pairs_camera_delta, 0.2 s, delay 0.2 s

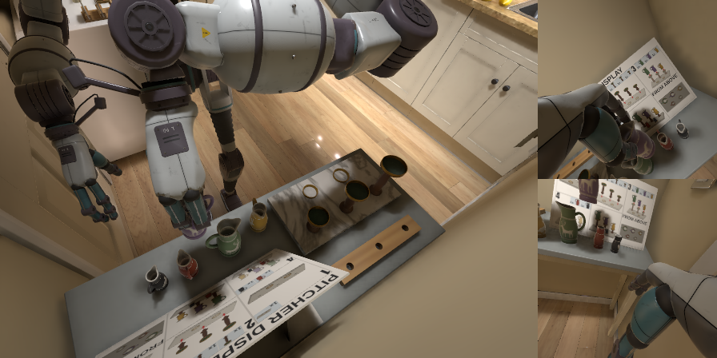R -416 35 691, 16 56 81, 20 79 -59, 119, tips 21 -14 152, 30 130 154, 6 130 155. L -138 45 438, -6 57 82, -38 -78 50, 29, tips 21 -32 153, 30 -82 155, 5 -80 154. Base. Camera 640, 7 -57 -82

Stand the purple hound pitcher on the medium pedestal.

R: position x=+0 y=+0 z=+0 rotation rx=+0.0 ry=-0.1 rz=+0.1 thumb thumb_x=+0 thumb_y=+0 thumb_z=+0 index index_x=+0 index_y=+0 index_z=+0 middle middle_x=+0 middle_y=+0 middle_z=+0 | L: position x=+95 y=-26 z=+23 rotation rx=+0.6 ry=+0.6 rz=+1.0 grip=-15 thumb thumb_x=+1 thumb_y=-10 thumb_z=-2 index index_x=+0 index_y=+9 index_z=-2 middle middle_x=+0 middle_y=+2 middle_z=+0 | base forward=+0 left=+0 turn_left=+0.0
